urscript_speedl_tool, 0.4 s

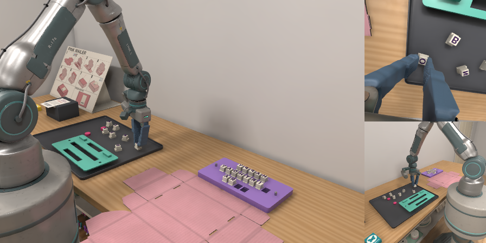R -158 571 1160, -1 100 -1, -60 0 80, 16. Base. Camera 1371, 1 38 92, 100 -2 0

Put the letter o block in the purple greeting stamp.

speedl(in_tool([-0.041, -0.143, -0.129, 0.00, 0.00, 0.43]), a=5)
rq_move(255)
set_base([0.000, 0.000, 0.000])
